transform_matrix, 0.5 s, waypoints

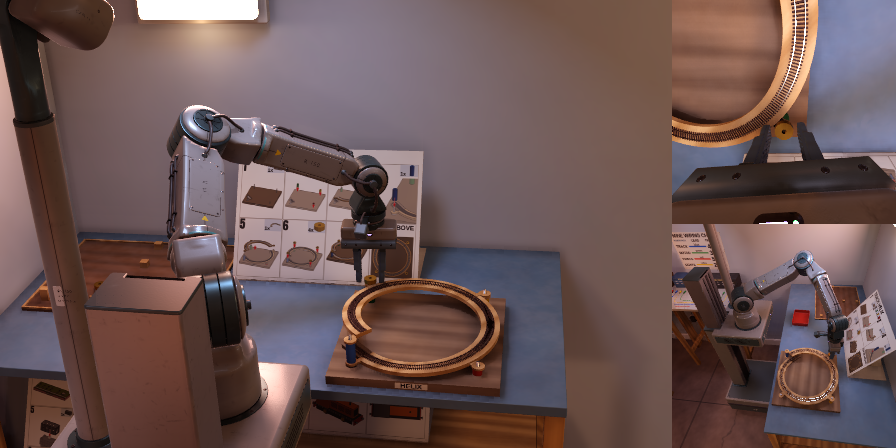R 558 -168 82, -1 1 -100, -9 100 1, 36. Base. Camera -1141 -486 1039, 88 20 -44, 20 -98 -5
matrix: -0.996 -0.092 -0.009 0.558 -0.092 0.996 0.005 -0.168 0.009 0.006 -1.000 0.082; gripper: 0.036
base: 0.000 0.000 0.000

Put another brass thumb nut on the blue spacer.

matrix: -0.974 -0.228 -0.011 0.559 -0.228 0.974 0.005 -0.128 0.009 0.008 -1.000 0.101
